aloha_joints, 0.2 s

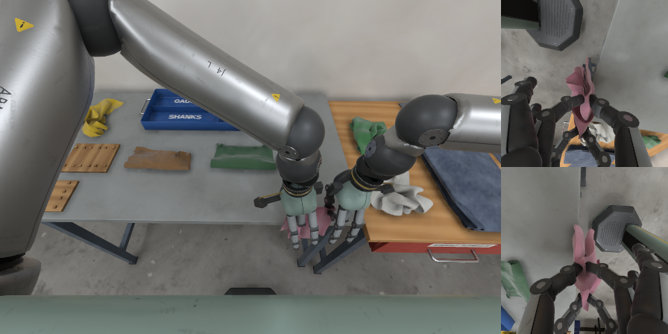R joints 103 60 -108 138 -72 1 -21, 361 -213 145, -1 15 -99, -99 -14 -1, 0, tips 0 -11 143, 23 78 145, 0 7 143, -23 77 145. L joints 112 -5 -113 113 -51 7 36, 352 -123 146, 1 -16 -99, 99 14 -1, 1, tips 0 12 144, 23 -78 145, 0 -7 144, -23 -77 145. Torso joints 813. Base. Head 0 54. Camera 127 -3 669, 58 0 -81, 0 -100 0
[1.963, -0.090, -1.967, 1.970, -0.887, 0.117, 0.626, 0.01, 0.000, 0.012, 0.144, 0.023, -0.078, 0.145, 0.000, -0.007, 0.144, -0.023, -0.077, 0.145, 1.789, 1.040, -1.890, 2.409, -1.256, 0.015, -0.364, 0.00, 0.000, -0.011, 0.143, 0.023, 0.078, 0.145, 0.000, 0.007, 0.143, -0.023, 0.077, 0.145, 0.813, 0.000, 0.000, 0.000, -0.001, 0.949]

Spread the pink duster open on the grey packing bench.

[1.928, -0.134, -2.011, 1.927, -0.852, 0.096, 0.513, 0.00, 0.000, -0.001, 0.138, 0.023, -0.077, 0.145, 0.000, 0.009, 0.137, -0.023, -0.077, 0.145, 1.761, 1.079, -1.962, 2.429, -1.206, -0.079, -0.310, 0.00, 0.000, 0.000, 0.139, 0.023, 0.079, 0.145, 0.000, -0.007, 0.137, -0.023, 0.078, 0.146, 0.814, 0.000, 0.000, 0.000, -0.003, 0.949]
